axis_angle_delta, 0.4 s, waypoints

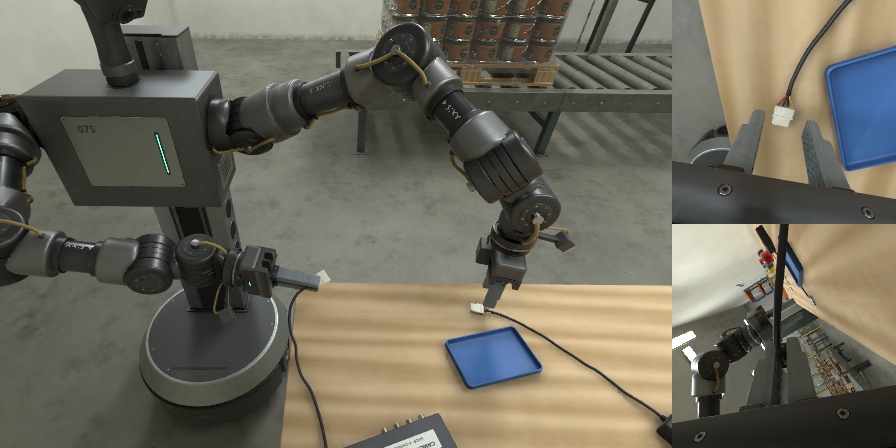R 405 409 92, 14 98 -11, -30 -6 -95, 7. L 392 738 56, 0 0 -100, 96 -28 1, 36. Camera 855 445 599, -77 1 -64, 0 100 1

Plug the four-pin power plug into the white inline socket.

right position: 0.0 0.0 0.0; gripper: 0.0
left position: 0.2 0.0 -4.4
